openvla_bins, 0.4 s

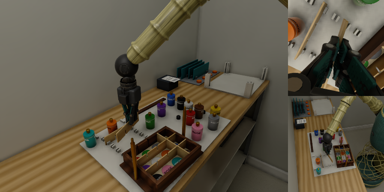R -53 96 738, 5 89 45, 88 17 -44, 3. Base. Camera 1390, -6 -89 -44

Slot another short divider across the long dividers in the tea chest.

147 131 106 124 75 101 0 128 128 128
